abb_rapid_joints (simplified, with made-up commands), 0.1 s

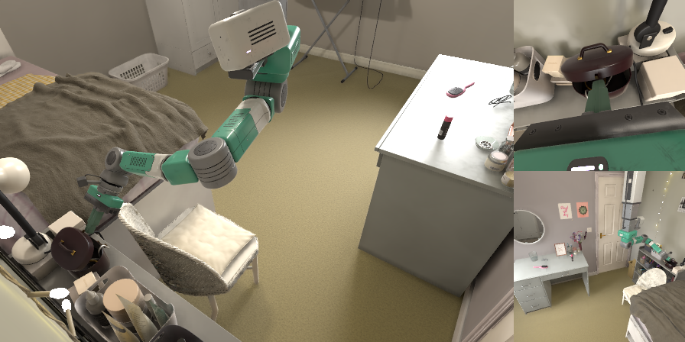R joints 2 91 107 103 -35 -76 80, 467 -435 956, 73 -27 -63, -34 -94 0, 0. Torso joints 285. Base. Camera 923 249 1739, -70 -23 -68, -27 96 -5
MoveAbsJ [1.9,91.4,106.6,103.2,-34.5,-76.0,80.0], v10, fine, tool0;
g_MoveTo 0.0;
Set_torso [285.1];
Set_base [0.0,0.0,0.0];

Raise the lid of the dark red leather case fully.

MoveAbsJ [1.9,91.0,107.0,103.3,-34.0,-76.1,79.6], v40, fine, tool0;
Set_base [-0.2,0.1,0.0];
